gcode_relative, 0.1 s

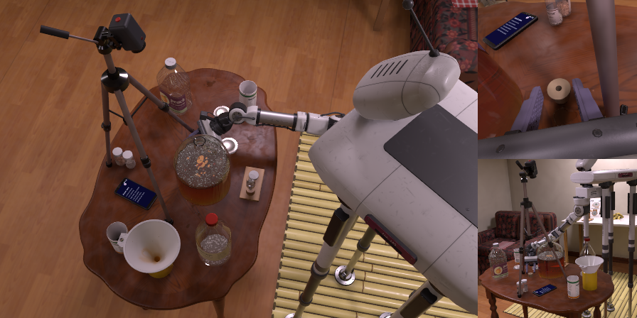R 758 186 34, 31 79 -53, 94 -35 1, 41. Base. Camera -110 708 1639, 38 -33 -86, -66 -75 0

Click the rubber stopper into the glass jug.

G91 G1 X0.6 Y0.9 Z-0.7 A-0.1 B-0.1 C0.3 S41.5
